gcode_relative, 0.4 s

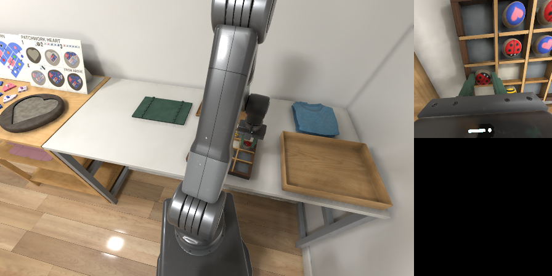R 389 -241 865, 0 0 -100, 41 91 0, 38. Base. Camera -92 -9 1512, 63 -6 -77, -10 -100 0

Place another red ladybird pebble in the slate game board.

G91 G1 X-0.1 Y0.3 Z-3.3 A0.1 B0.1 C0.0 S53.1
